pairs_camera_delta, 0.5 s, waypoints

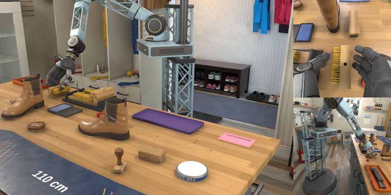R -517 -70 1742, -34 90 -29, -79 -10 60, 72, tips 0 -49 176, 30 46 178, 0 46 178, -30 46 178. Base. Camera 530, -1 -95 -31

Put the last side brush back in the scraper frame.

position x=+0 y=+4 z=+2 rotation rx=+0.0 ry=+0.4 rz=+0.1 grip=-8 thumb thumb_x=+0 thumb_y=+5 thumb_z=+0 index index_x=+0 index_y=-5 index_z=+0 middle middle_x=+0 middle_y=-5 middle_z=+0 ring ring_x=+0 ring_y=-5 ring_z=+0 | base forward=+0 left=+0 turn_left=+0.0
